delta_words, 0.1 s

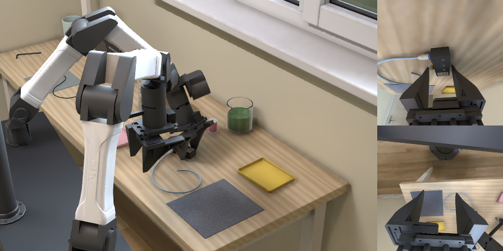R -128 836 1252, -1 100 -2, -45 1 90, 75. L -14 994 1525, 36 89 -27, 59 1 81, 54. Camera 1008, -1 51 86, 100 1 0

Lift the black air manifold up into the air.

L right 1 away 1 tipaway 0 close 34
